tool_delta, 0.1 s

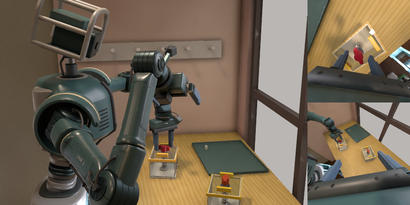R 60 256 991, 36 61 71, 92 -11 -37, 110. L 31 568 1442, 0 100 0, -86 0 -50, 60. Base. Camera 684, 0 25 97, 100 2 0

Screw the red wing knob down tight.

R500500500 L500500500500501445500 B500500500
